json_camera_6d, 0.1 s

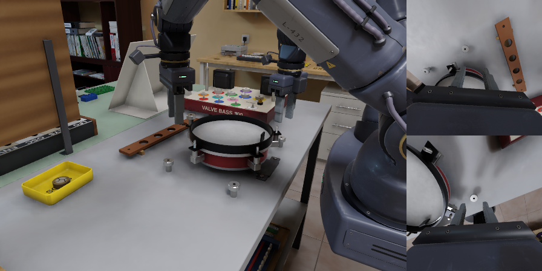R 228 -55 810, -1 91 41, 77 -26 59, 40. L -67 -49 701, -2 91 40, -38 -38 84, 40. Base. Camera 369, 1 -91 -40
{"right": {"position": [0.228, -0.055, 0.810], "rotation": [-0.641, -0.318, 0.698, 0.767, -0.255, 0.588], "gripper": 0.040}, "left": {"position": [-0.067, -0.049, 0.701], "rotation": [-0.923, 0.139, -0.358, -0.384, -0.380, 0.842], "gripper": 0.040}, "base": [0.000, 0.000, 0.000]}

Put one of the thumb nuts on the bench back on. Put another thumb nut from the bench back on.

{"right": {"position": [0.228, -0.036, 0.818], "rotation": [-0.837, -0.230, 0.496, 0.546, -0.337, 0.767], "gripper": 0.040}, "left": {"position": [-0.078, -0.031, 0.682], "rotation": [-0.642, 0.296, -0.707, -0.767, -0.269, 0.583], "gripper": 0.040}, "base": [0.000, 0.000, 0.000]}
